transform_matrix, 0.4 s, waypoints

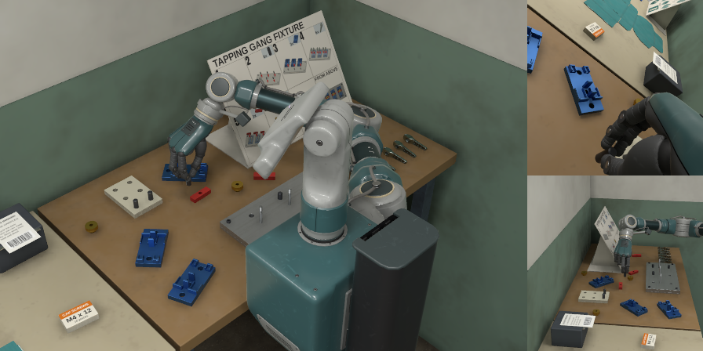R 584 -123 112, 3 7 -100, 4 100 7, 4, tips 15 38 124, 24 56 125, 6 57 125, -10 42 57, -22 41 51. Base. Camera -507 643 1159, 58 -53 -62, -68 -73 0
matrix: -0.999 0.044 0.031 0.584 0.046 0.996 0.071 -0.123 -0.028 0.072 -0.997 0.112; gripper: 0.004; thumb: 0.015 0.038 0.124; index: 0.024 0.056 0.125; middle: 0.006 0.057 0.125; ring: -0.010 0.042 0.057; little: -0.022 0.041 0.051
base: 0.000 0.000 0.000

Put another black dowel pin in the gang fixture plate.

matrix: -0.959 -0.285 -0.001 0.496 -0.284 0.956 0.072 -0.192 -0.019 0.069 -0.997 0.109; gripper: 0.000; thumb: 0.015 0.043 0.122; index: 0.023 0.055 0.125; middle: 0.007 0.055 0.124; ring: -0.010 0.042 0.058; little: -0.021 0.040 0.052
